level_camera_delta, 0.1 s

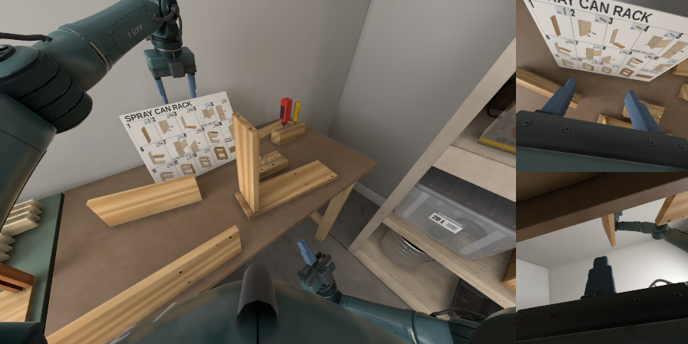R 133 500 236, -47 -70 55, -77 1 -64, 0. L -242 181 551, -16 96 21, 81 0 59, 75. Base. Head 0 42. Camera 516, 0 67 74, 100 0 0

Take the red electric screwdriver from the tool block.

R500500500 L501500500500500500500 B519473500
